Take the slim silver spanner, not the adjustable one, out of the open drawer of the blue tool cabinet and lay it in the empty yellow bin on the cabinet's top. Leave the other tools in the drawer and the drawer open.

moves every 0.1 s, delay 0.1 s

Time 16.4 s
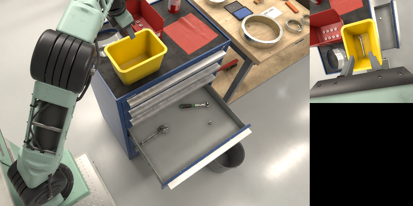C561 R481661414524596516555500417042e458590321

hold
hold
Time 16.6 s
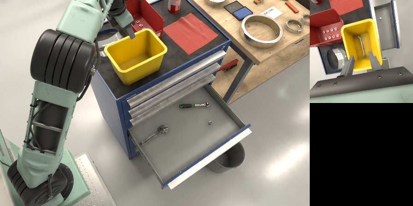C561 R481661414524596516555500417042e458590321

hold
R499499499
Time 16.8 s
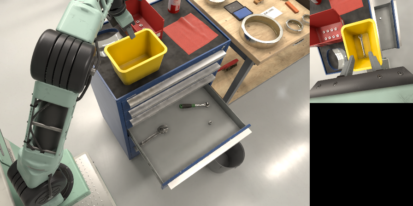C561 R481661414524596516555500417042e458590321

hold
hold
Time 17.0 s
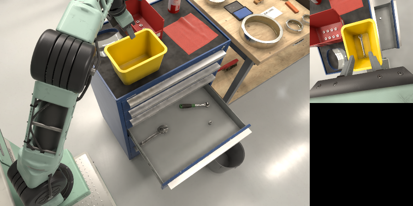C561 R481661414524596516555500417042e459590321

done
